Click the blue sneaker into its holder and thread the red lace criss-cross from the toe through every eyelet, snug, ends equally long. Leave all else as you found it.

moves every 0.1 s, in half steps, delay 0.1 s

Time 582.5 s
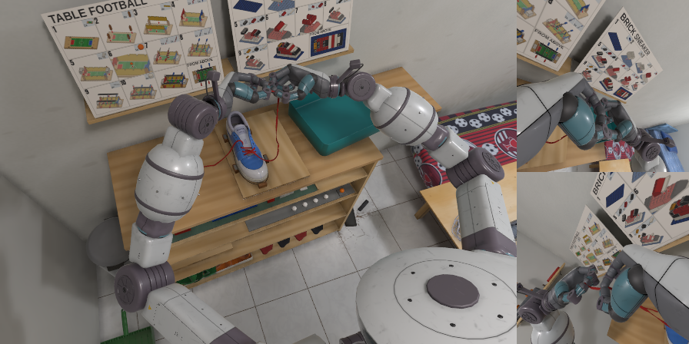C557 R507662419421507439439500579000t524549633i528564635m509556579e661706386 L505653415593526525531475408000t525450633i528435635m509444579e427713301

Lt499507500i498491500m499499509
Lt500508501i498491501m499500508
Lt500504500i499496500m500500503
Li500499500m500500502
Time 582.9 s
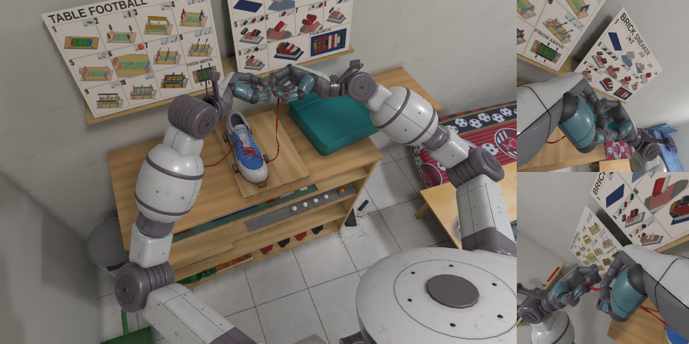C557 R507662419421507439439500579000t524549633i528564635m509556579e661706386 L505653415593526525531475408001t524457633i527426635m508445591e427713301

Lm500501502
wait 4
L492496497
L479492493e486488486
L468488489e483486483
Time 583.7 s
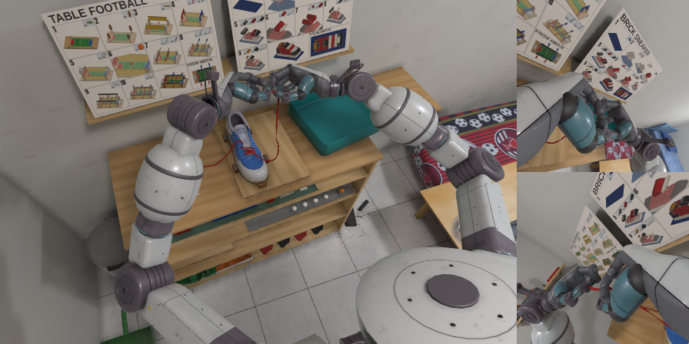C557 R507662419421507439439500579000t524549633i528564635m509556579e661706386 L504652415593526525531475408001t524458633i527426635m508446593e427713301

R499500497 L465486485e486490485
L467486486
L469488487
L476492491
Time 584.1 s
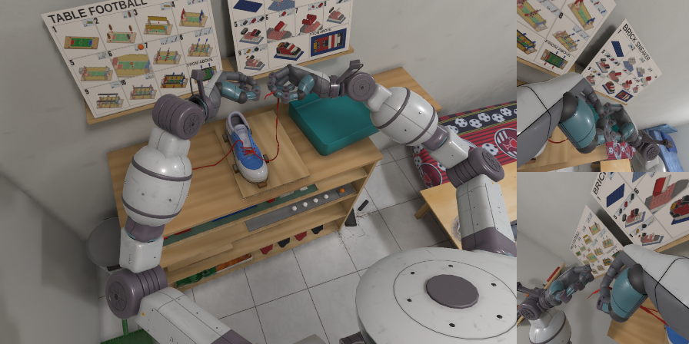C557 R507662419421507439439500579000t524549633i528564635m509556579e661706386 L497650412593526525531475408001t524458633i527426635m508446593e424711298

L489496496
L498498499
hold
hold
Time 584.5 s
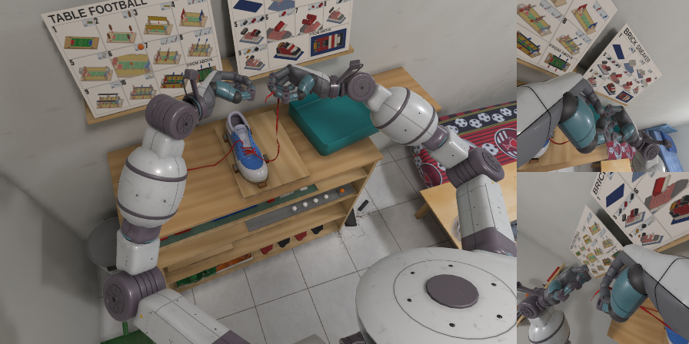C557 R507662419421507439439500579000t524549633i528564635m509556579e661706386 L495649411593526525531475408001t524458633i527426635m508446593e423710296

hold
hold
hold
hold
